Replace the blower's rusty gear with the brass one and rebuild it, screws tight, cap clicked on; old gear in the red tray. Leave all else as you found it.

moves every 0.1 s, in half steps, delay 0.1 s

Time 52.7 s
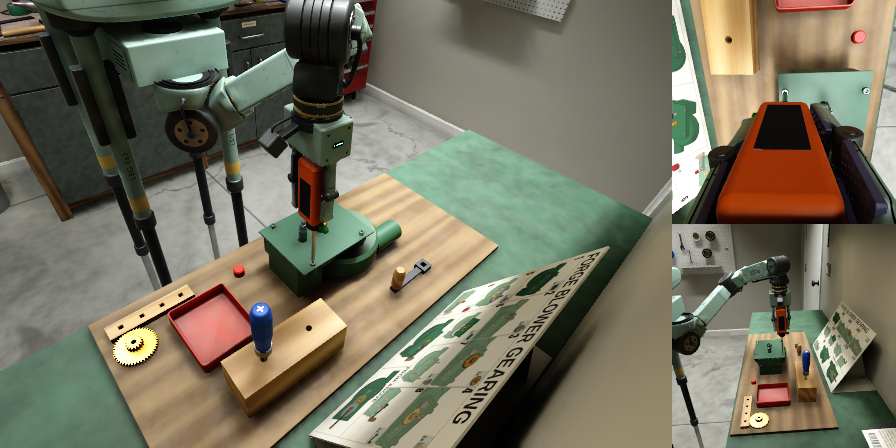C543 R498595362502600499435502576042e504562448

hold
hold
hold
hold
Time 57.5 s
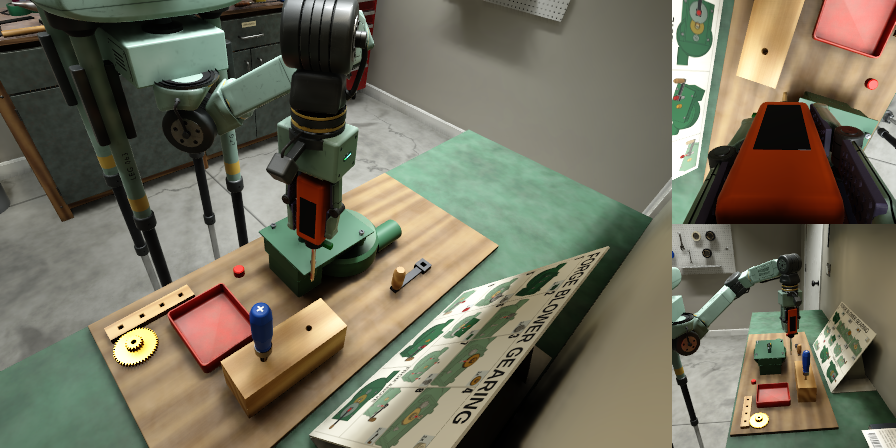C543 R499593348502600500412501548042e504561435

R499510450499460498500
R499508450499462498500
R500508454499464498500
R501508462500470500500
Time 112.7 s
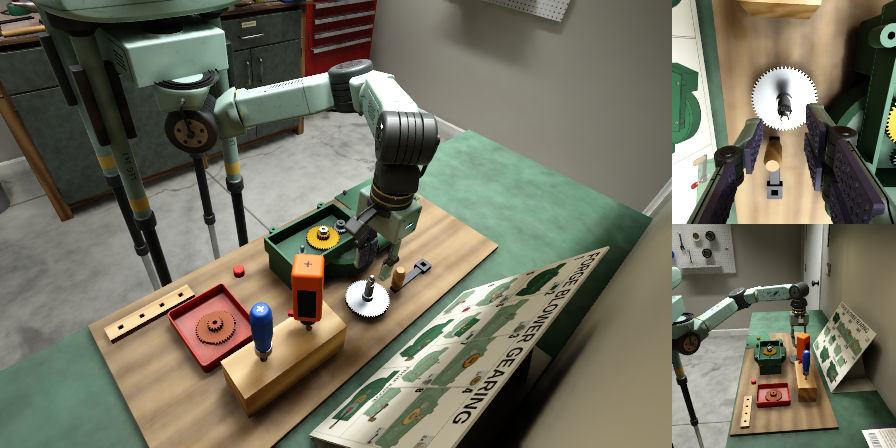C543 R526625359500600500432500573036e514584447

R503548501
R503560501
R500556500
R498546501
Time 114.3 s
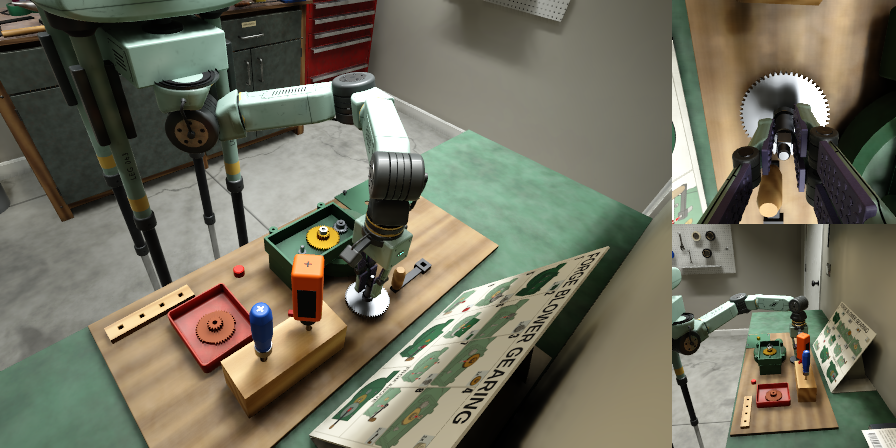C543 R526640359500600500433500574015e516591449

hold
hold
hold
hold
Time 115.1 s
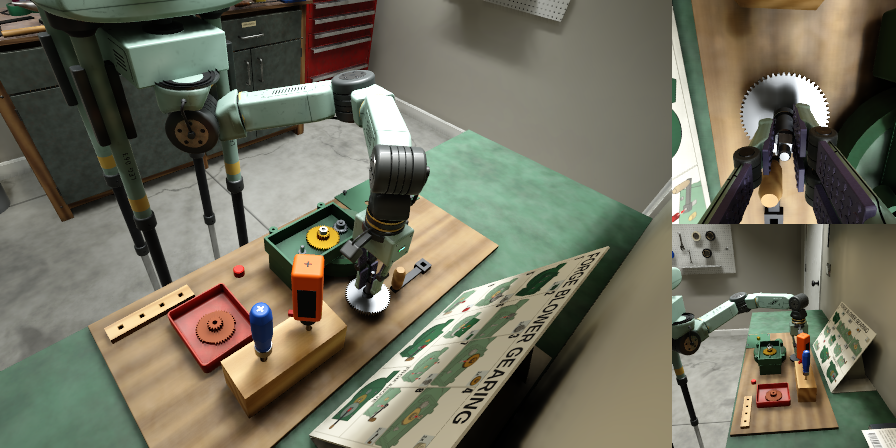C543 R525633359500600500433500574014e515586447

R457408503
R441422512
R427446527
R417466543
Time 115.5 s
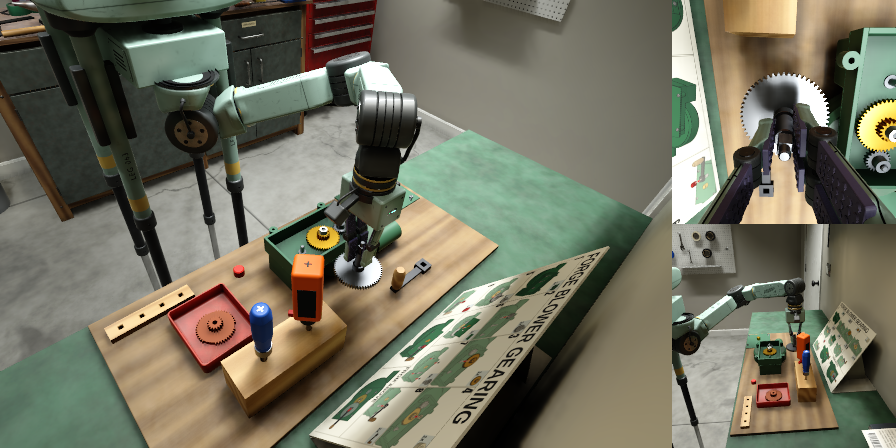C543 R515616360500600500433500574014e512577449

R415488558
R421504562
R436514558
R454520546
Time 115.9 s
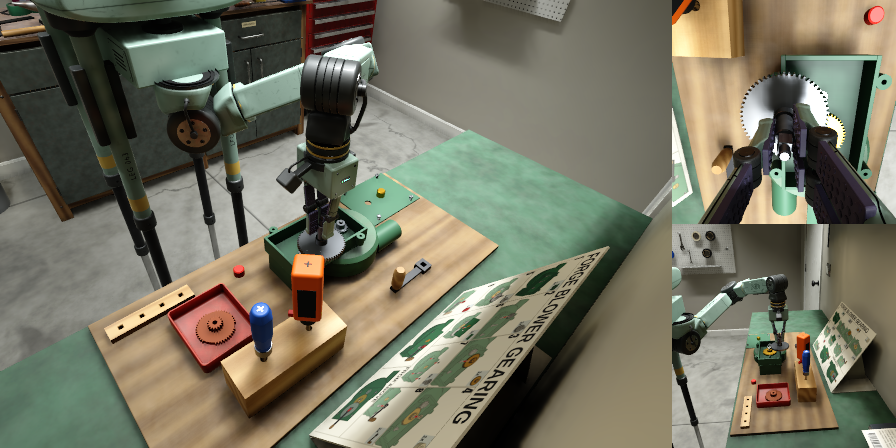C543 R498614372501600499433501574014e510576460

R473524529
R487524512
R495516504
hold
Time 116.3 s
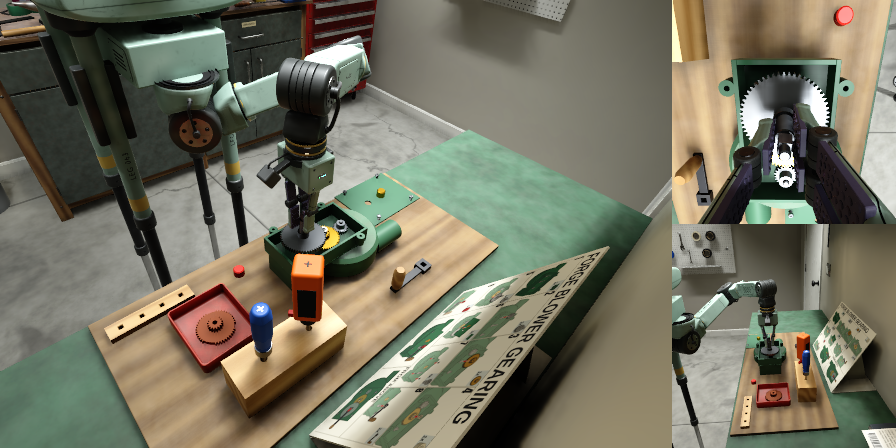C543 R493619377500600500433500574014e510579463

hold
hold
R500502500
R500508500
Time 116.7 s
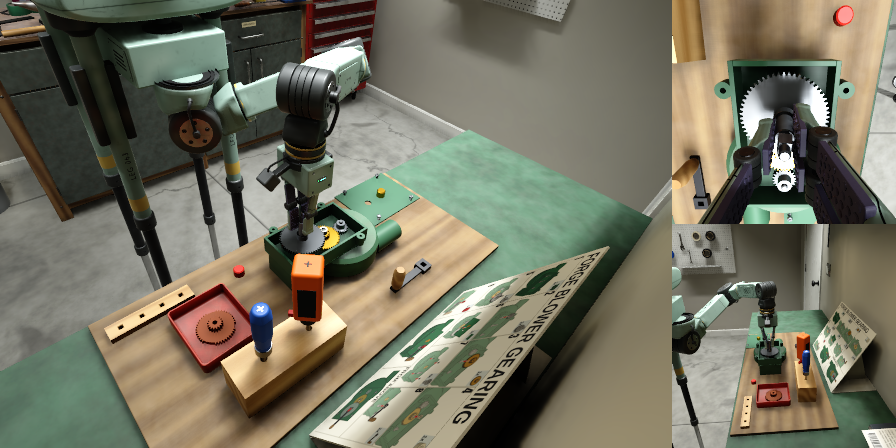C543 R493620377500600500433500574014e510579463

R501512502
R501514502500498500500
R500518500
R500520500
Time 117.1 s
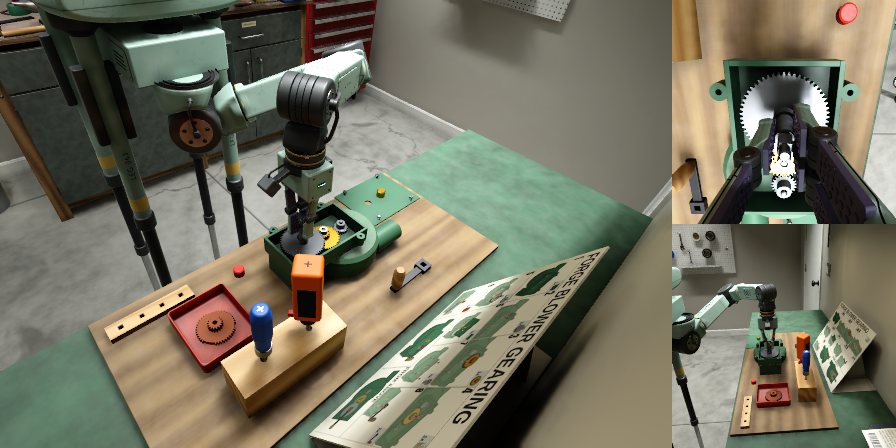C543 R493624377500600500432500573014e511580464

R500512500
hold
hold
R500502500502500499521
hold
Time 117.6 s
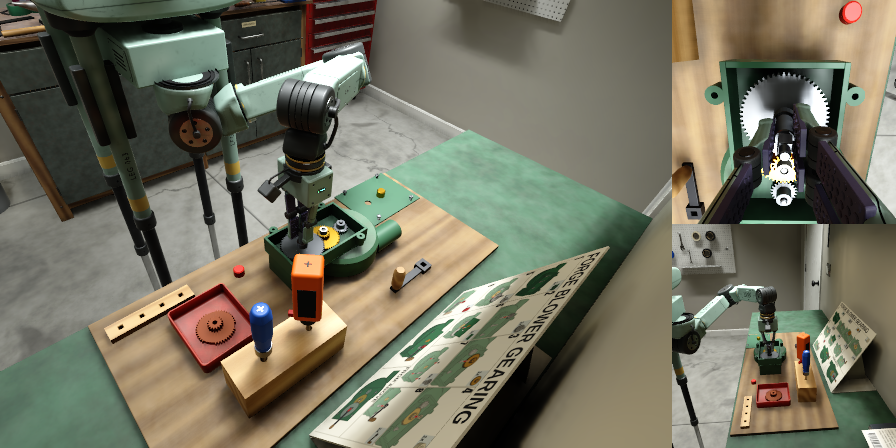C543 R493625377500600500432500573014e511581464

hold
hold
hold
hold
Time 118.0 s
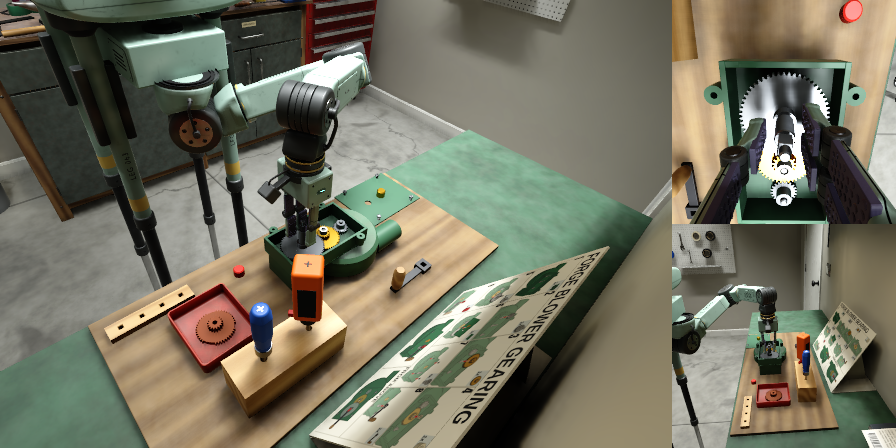C543 R493625377500600500432500573036e511581464

R500486500500500500505
R500460500
R503448503
R506452506
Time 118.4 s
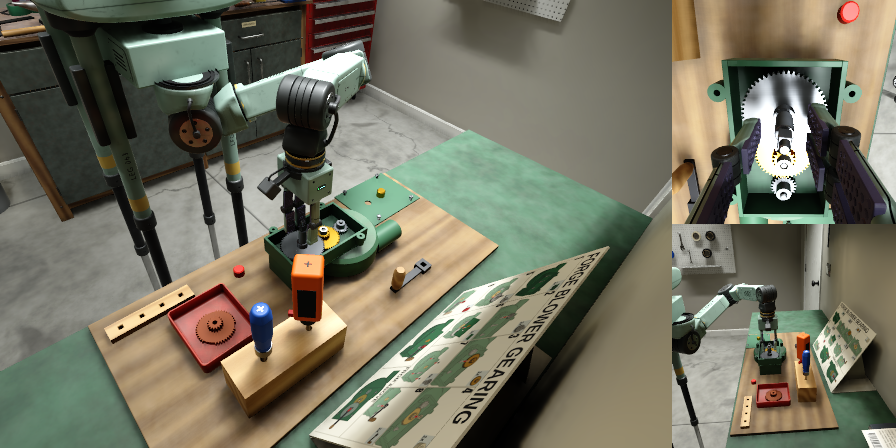C543 R493620377500600500432500573040e510578463

R519472519
R537494537
R553512557e490522562
R564520570e473504582
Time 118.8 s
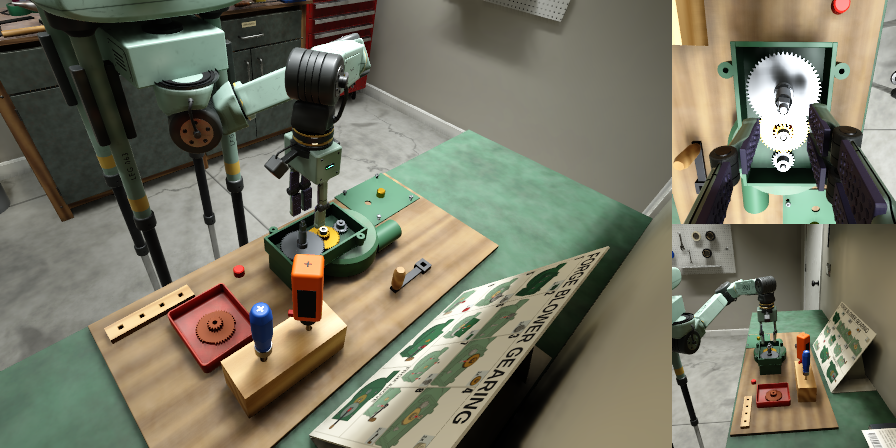C543 R499616383500600500432500573040e508580471

R570524579e468506585
R572524584e469518581
R569524581e460504575
R570526585e457504572
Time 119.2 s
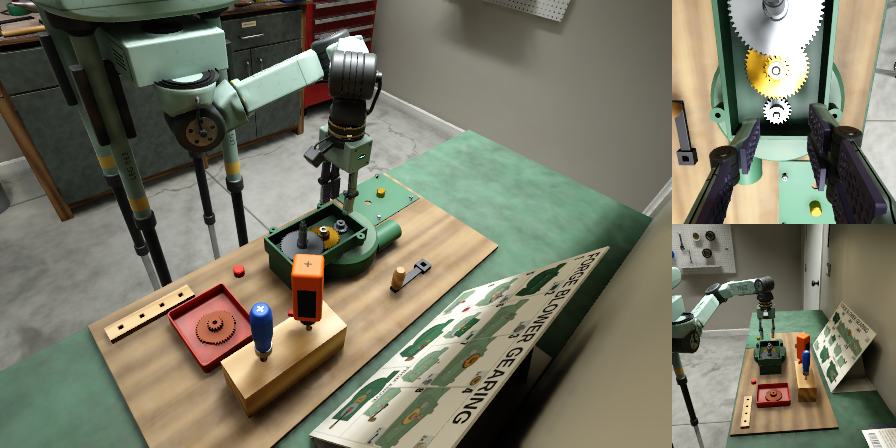C543 R513621399500600500432500573041e501581488

R567526586e463516564
R562526585e463514557
R563526587e456498553
R559524590e459506550
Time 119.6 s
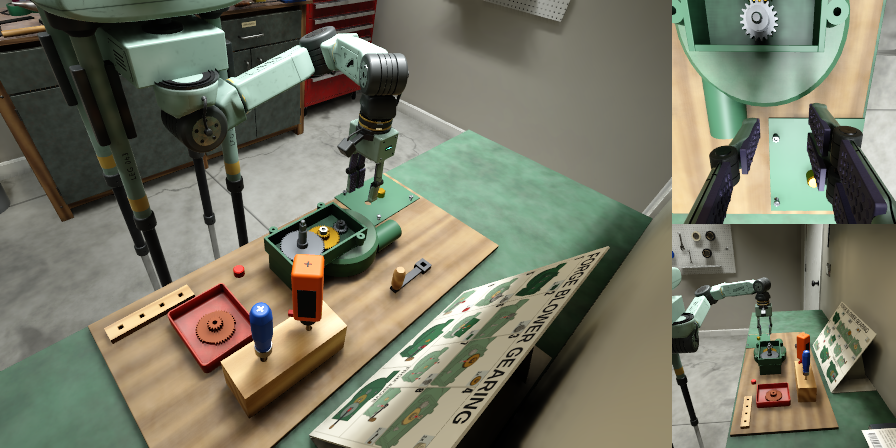C543 R525626415500600500432500573041e495584498

R553524590e464520547
R547526592
R536522581
R522516564
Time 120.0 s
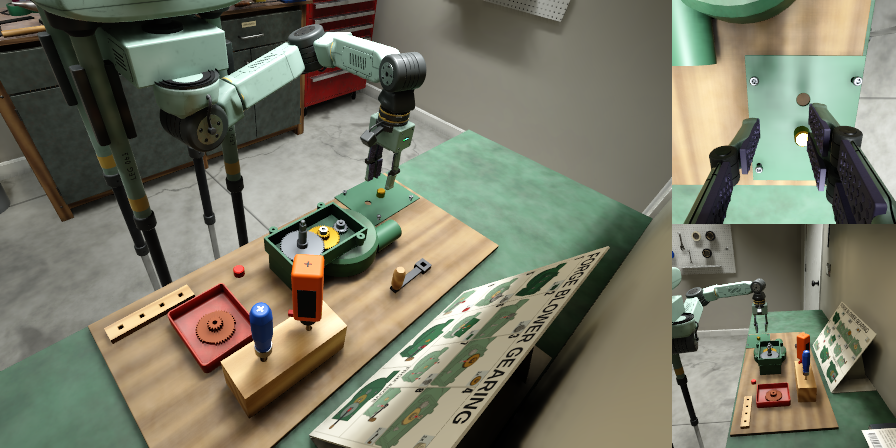C543 R536631434500600500432500573041e487587508

R509510537
R503504518
hold
hold
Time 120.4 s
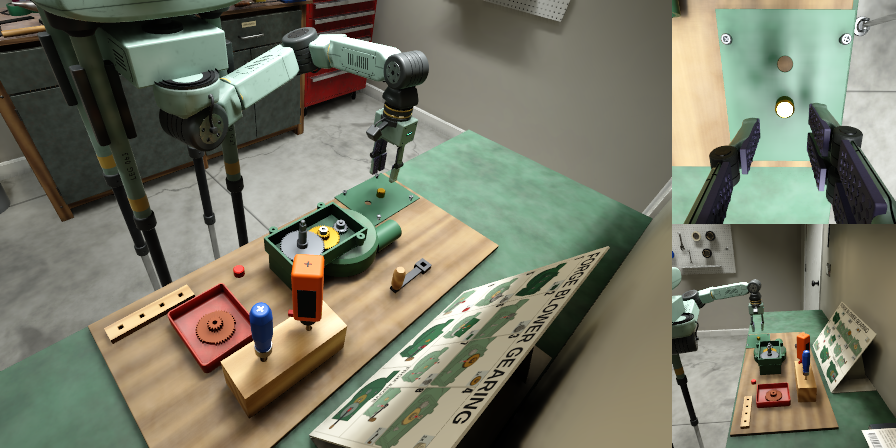C543 R539633444500600500432500573041e483589512

hold
R499522498
R500546500
R500558500
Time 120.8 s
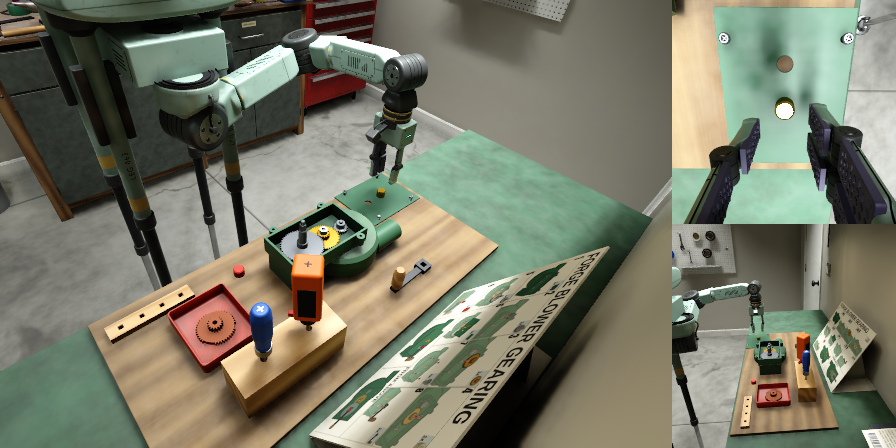C543 R539638444500600501432500573040e483591513

R500556500
R500544500
R498532501
R500516500
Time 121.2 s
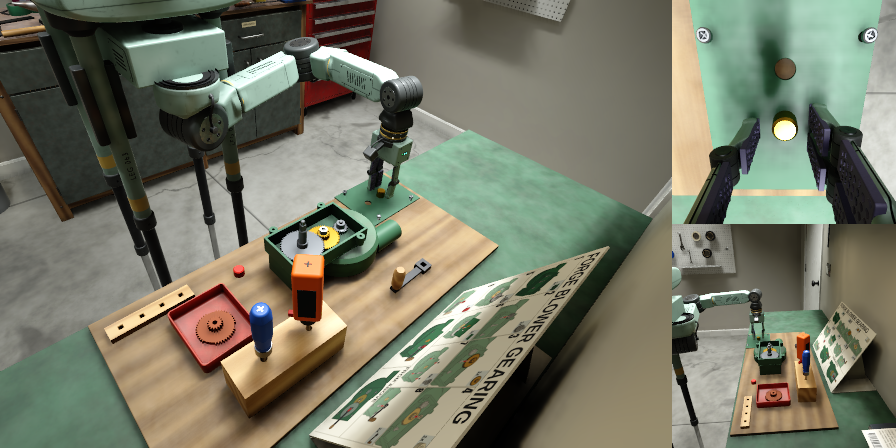C543 R539648444500600501432500573041e483596514

R500506500
hold
R500500500498500501460
hold
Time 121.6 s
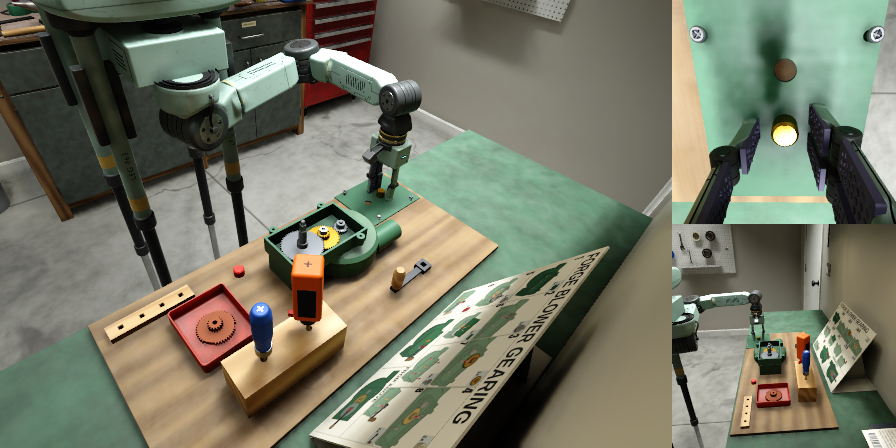C543 R539648444500600500432500573041e483597514

hold
hold
hold
hold
